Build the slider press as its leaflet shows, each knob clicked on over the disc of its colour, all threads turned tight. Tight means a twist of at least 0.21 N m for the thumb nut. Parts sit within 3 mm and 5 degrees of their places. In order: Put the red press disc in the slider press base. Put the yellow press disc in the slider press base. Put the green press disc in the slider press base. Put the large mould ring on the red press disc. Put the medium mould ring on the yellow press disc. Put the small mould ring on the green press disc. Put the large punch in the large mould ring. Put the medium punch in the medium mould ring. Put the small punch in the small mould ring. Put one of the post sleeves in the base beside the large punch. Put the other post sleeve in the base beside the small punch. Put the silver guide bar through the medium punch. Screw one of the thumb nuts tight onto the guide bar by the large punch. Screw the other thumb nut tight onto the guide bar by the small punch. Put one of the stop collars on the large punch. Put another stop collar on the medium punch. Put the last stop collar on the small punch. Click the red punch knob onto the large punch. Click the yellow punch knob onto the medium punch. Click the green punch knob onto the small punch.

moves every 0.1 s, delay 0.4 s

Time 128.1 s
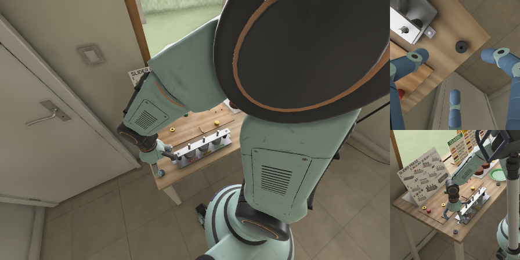C555 R461634301501600501424501435080t500452647i542524646m459524646e520511277 E470555

R501517500
R501509500
hold
hold
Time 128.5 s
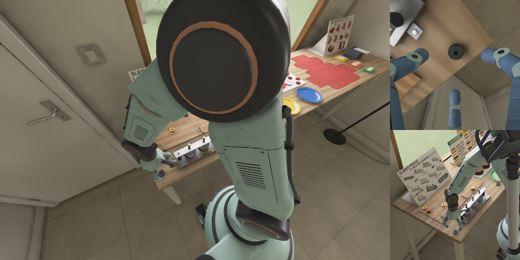C555 R459649299500600500426500433080t500452647i542524646m459524646e509516281 E470555

hold
R500502500t500512499i490494500m510494500
R500504500
R499505499t500512500i490494500m510494500
R499505499t500507500i493496500m507496500
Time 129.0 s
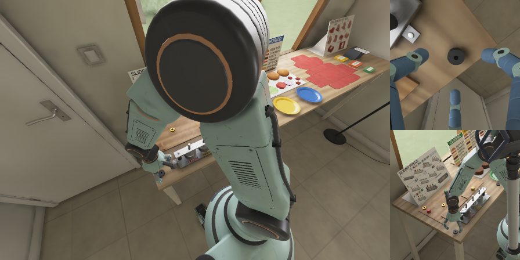C555 R459652299500600500426500433080t500452647i542524646m459524646e505518283 E470555

R500505500t500506499i491495498m508495498
R500505500t500504500i496498500m503498500
R500505500t500502500i497499500m502498500
R499505500t500512496i486492495m514492495
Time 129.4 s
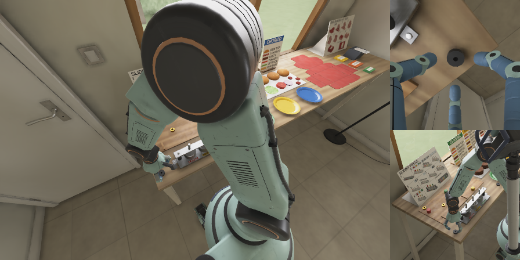C555 R459654299500600500426500433056t500465646i532518647m469518646e504518283 E470555

R500505500t500501501i499500501m501499501
R500506499t500508498i491495497m509495497
R500508499t500495502i506504502m494504502
R499511500m495503502
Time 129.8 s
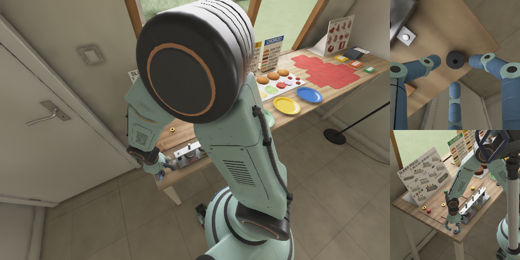C555 R459656299500600500426500433044t500470646i526515646m474515646e503520284 E470555

R500513500
R500512500
R500507500i501500501
R500503500
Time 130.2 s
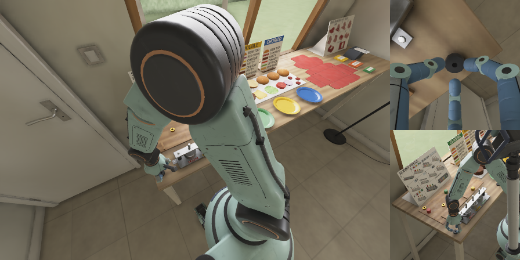C555 R459659299500600500426500433033t500474645i521512645m479512645e500521285 E470555

hold
hold
Rt500504500i495497500m505497500
hold
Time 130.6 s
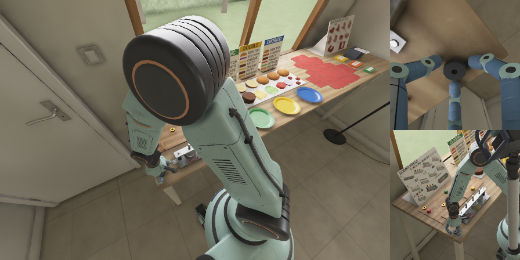C555 R459663299500600500426500433042t500471646i525515646m475515647e497524287 E470555

Rt500505500i495497500
Rt500504500i495497500m505497500
Rt500504500i495497500m505497500
Rt500504500i495497500m505497500
Rt500501500i497498499m502499499
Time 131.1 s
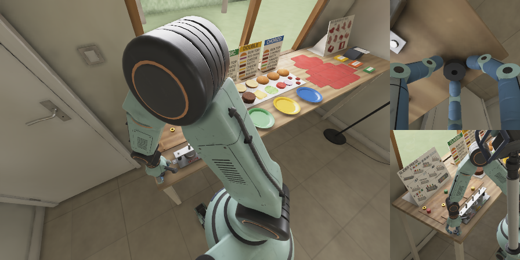C555 R459663299500600500426500433036t500474646i522513647m478513647e497524287 E470555

Rt500504498i493496496m506496496
R500500500t500508496i489494494m511494494
Rt500509496i489494494
R500498500
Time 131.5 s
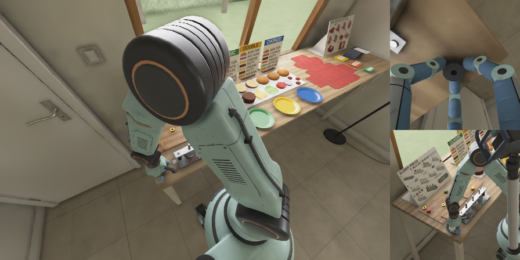C555 R459663299500600500426500433027t500477647i518511648m481511647e497524287 E470555

R500493500
R500485500500499500500
R502475502500495500500
R505467505500490500500
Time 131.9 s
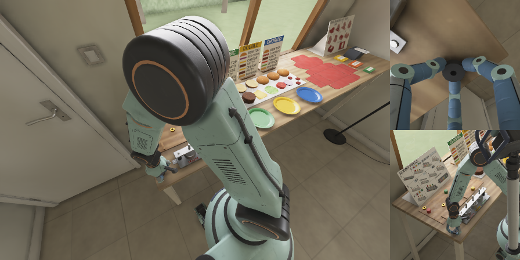C555 R459663299500600500426500433025t500478646i517510646m482510646e497524287 E470555

R512465510500479500500
R517467515499468499500
R520474518499461499500
R522481520500457500500
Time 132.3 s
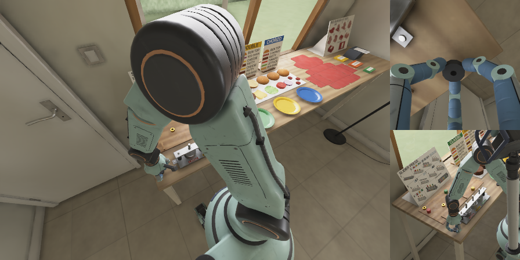C555 R459658299500600500427500431025t500478646i517510646m482510646e502520285 E470555

R523484521500456500500
R523485520500456499500
R522486519500458499500
R520488518500462500500
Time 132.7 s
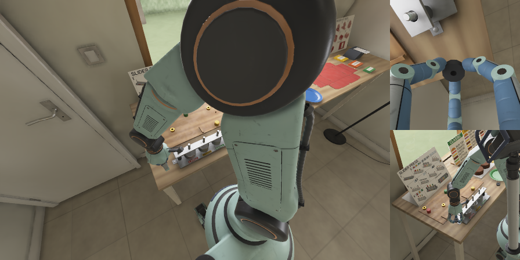C555 R466643305500600500465500406025t500478646i517510646m482510646e515513282 E470555

R514491513501472500500
R509494508501481499500
R504498504500491499500
hold
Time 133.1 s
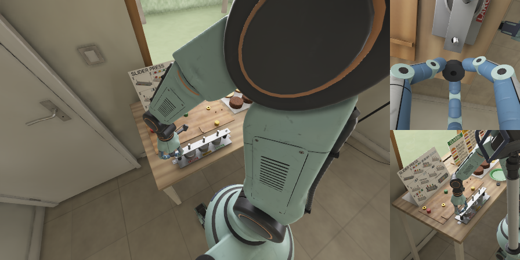C555 R475637313500600499522500402025t500478646i517510646m482510646e524510280 E470555

R500500500
hold
R500501499
R501506499501500501500
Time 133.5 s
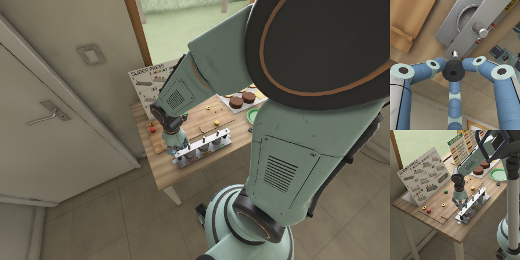C555 R480633318500600500556500417025t500478646i517510646m482510646e527509279 E470555

R502511499502500502500
R501514499i491493495m510493495
R501515499
R500511500
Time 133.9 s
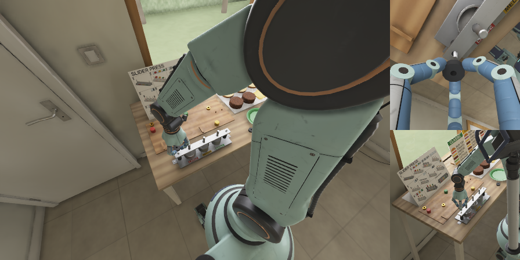C555 R480633318500600500557500418025t500478646i517510646m482510646e527509279 E470555

R500507500
R500505500
R500506500
R500507500
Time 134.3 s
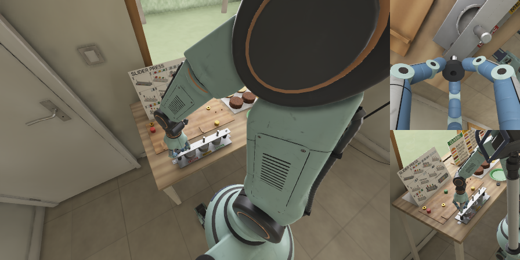C555 R481639318499600502557502418025t500478646i517509646m482510646e525510281 E470555

R500507500
R500504500
hold
R500500500
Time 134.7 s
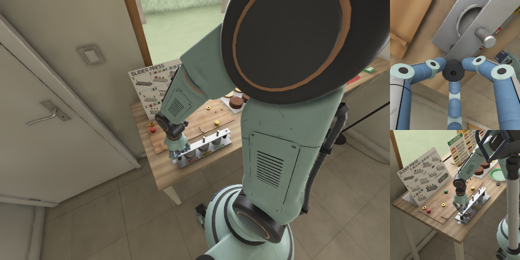C555 R481642318499600502557502418025t500478646i517509646m482510646e523511283 E470555

hold
R500500500500504501500
R500500500500522501500
R500500500500541500500
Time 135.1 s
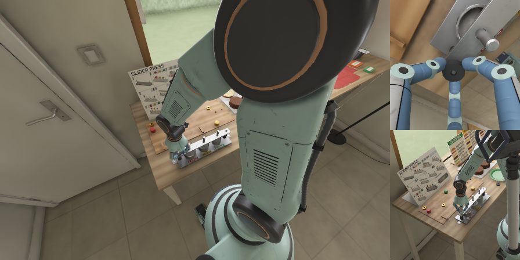C555 R481644318499600502557502418025t500478646i518509646m482510646e522512284 E470555

R499500500499550500500i490495496
R500500500499552501500
R500500501499552501500
R500500501499552501500
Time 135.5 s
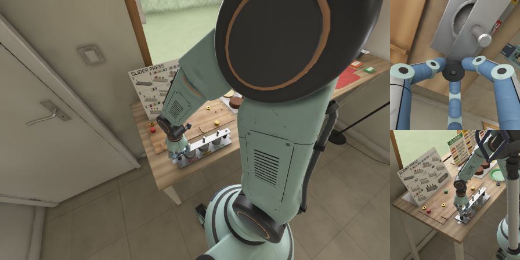C555 R481644318498600502544503410025t500478646i518509646m482510646e522512284 E470555

R500500501500552500500
R501500500500553500500
R501500500499553501500
R501500500499552501500
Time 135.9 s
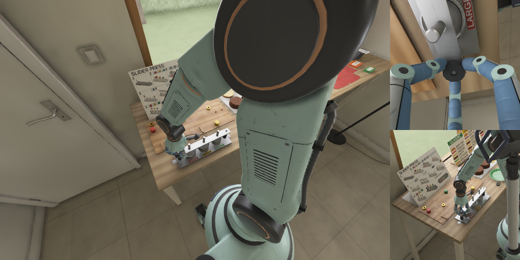C555 R481644318498600501460501408025t500478646i518510646m482511646e522512284 E470555

R501500500499552500500
R501500500499552500500
R501500500500552500500i489494495m509491495
R501500500500552500500
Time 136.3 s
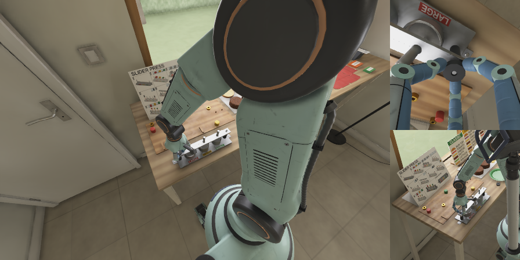C555 R481644318498600501406499466025t500479646i518510647m482511646e522512284 E470555

R501500500499552501500
R502500500499552501500
R502500499500552500500
R501500499500553499500
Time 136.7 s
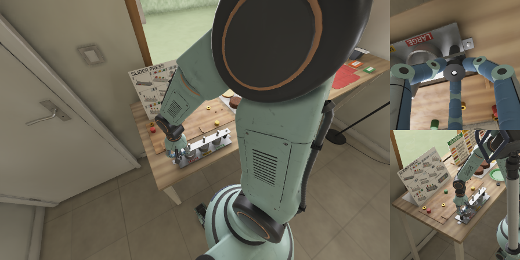C555 R481644318499600501410499543025t500479646i518510647m482511646e522512284 E470555

R501500499499552500500
R501500499499552500500
R501499499500553500500
R501499498500552500500
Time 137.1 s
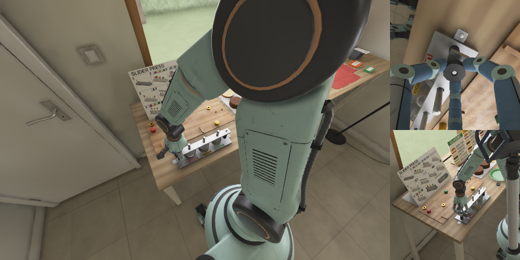C555 R481644318499600501467499595025t500479646i518510647m482511646e522512284 E470555

R501500498500552500500
R500500498500553500500
R500499498500553500500
R500499498499552500500
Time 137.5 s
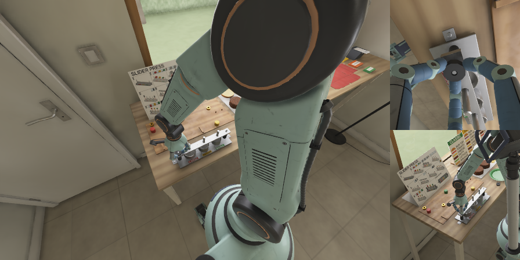C555 R481644318499600501545500590025t500479646i518510647m482511646e521512284 E470555

R500500498499552500500
R499499499500548500500
R499499499500530500500
R499499499500510500500
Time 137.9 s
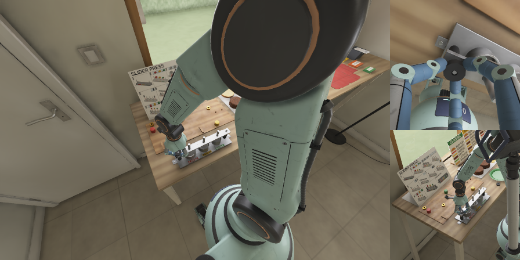C555 R481644318499600501595500530025t500479646i518510647m483511646e521512284 E470555

hold
hold
Rt500505498i491495496m506493497
Rt500502499i497498499m502498499
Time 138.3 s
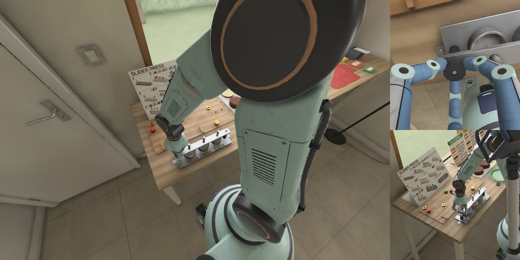C555 R481644318500600500597501475025t500479646i518510647m483511646e521512285 E470555

Rt500499500i501501500m499501500
Rt500497500i503502500m497501500
Rt500497500m497501500
hold
Rt500500499
Rt500501500
Ri501501500m499501500
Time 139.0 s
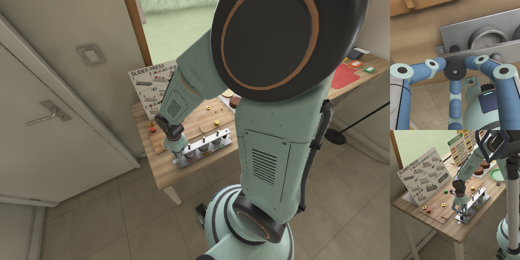C555 R481644318500600500597500474030t500477646i521512647m481512647e521512284 E470555

R500497500t500499501
R500495500500497500500m499500500
R500496500500478500500m499500500
R500497500500458500500t500499500
R500498500500449500500
R500498500500448500500
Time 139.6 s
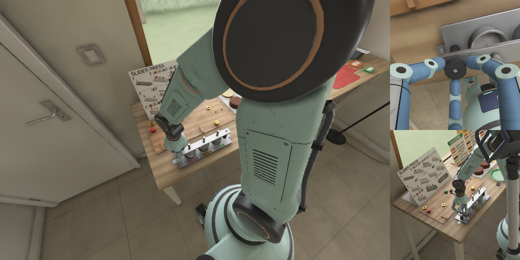C555 R481643318500600500597500475034t500475646i522513647m479513647e522512284 E470555

R500499500500447500500i500500499
R500499500500446500500
R500500500500447499500
R500500500500447499500
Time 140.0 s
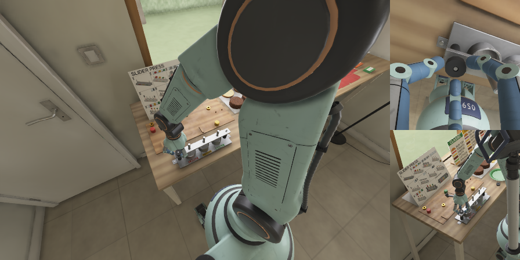C555 R481642318500600500593500536035t500474646i523513647m478513647e523511283 E470555

R500500500499447500500
R500500500499447500500
R500500500500447500500
R500500500500447500500
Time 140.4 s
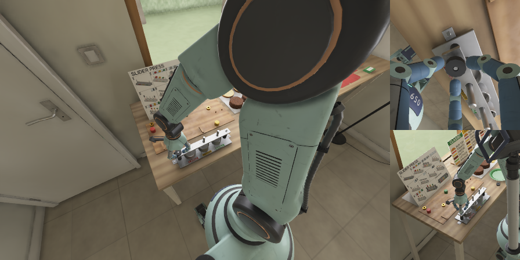C555 R480641318500600501538499593035t500474646i522513646m478513647e523511283 E470555

R500500500500447500500
R500500500499448500500
R500500500499447500500
R500500500500447500500
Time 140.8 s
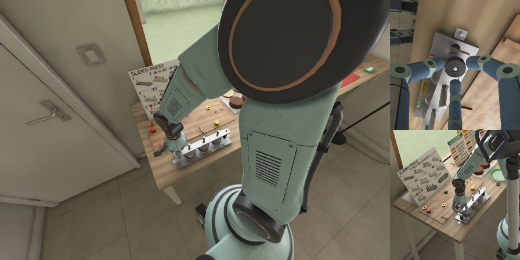C555 R480641318500600500459500591035t500474646i522513646m478513647e523511283 E470555

R500500500500447500500
R500500500500447500500
R500500500500447500500
R500500500500447500500
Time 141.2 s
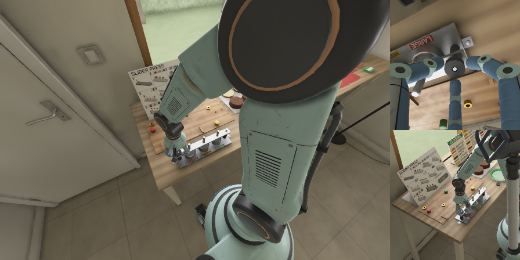C555 R481641318500600500410500543035t500474646i522513646m478513647e523511283 E470555

R500500500500447500500
R500500500500448500500
R500500500500447500500
R500500500500446500500
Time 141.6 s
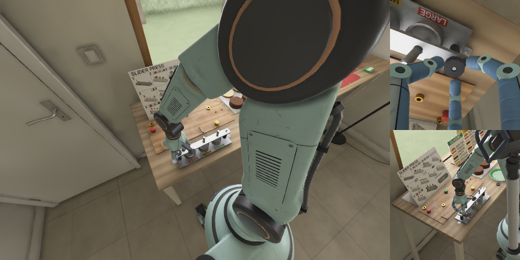C555 R481641318500600500411500455035t500474646i522513646m478513647e523511283 E470555

R500501500500447500500
R500502500500447500500
R500502500500447500500
R500502500500451500500
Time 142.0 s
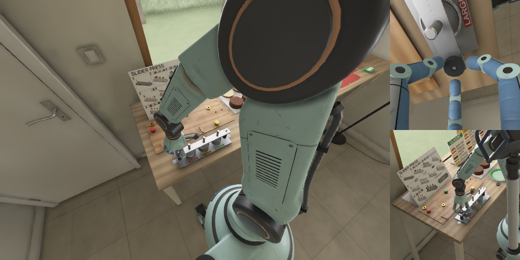C555 R481641318500600500471500404035t500474646i522513646m478513647e523511283 E470555

R500503500500470500500
R500504500500489500500
R500503500
hold
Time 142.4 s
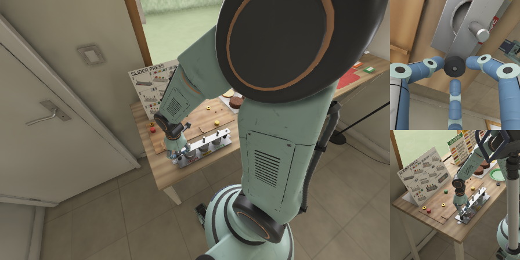C555 R480642318500600500548500412035t500474646i522513646m478513647e522512284 E470555

hold
Rt500504500i496498500m504497500
hold
Rt500504500m504497500
